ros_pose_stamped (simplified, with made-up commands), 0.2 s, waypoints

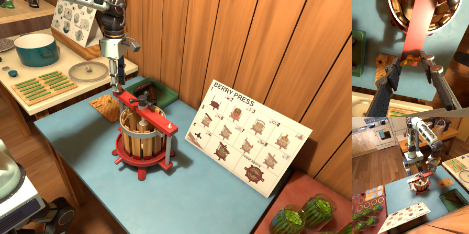R 497 63 291, -1 0 -100, -86 -50 1, 42. Base. Camera 79 -570 787, 58 48 -66, 68 -73 7
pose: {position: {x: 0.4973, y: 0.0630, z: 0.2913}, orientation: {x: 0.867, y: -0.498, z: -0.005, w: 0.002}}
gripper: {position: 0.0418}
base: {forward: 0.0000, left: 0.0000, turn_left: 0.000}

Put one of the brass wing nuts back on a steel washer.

pose: {position: {x: 0.4973, y: 0.0630, z: 0.2853}, orientation: {x: 0.851, y: -0.524, z: -0.005, w: 0.002}}
gripper: {position: 0.0298}
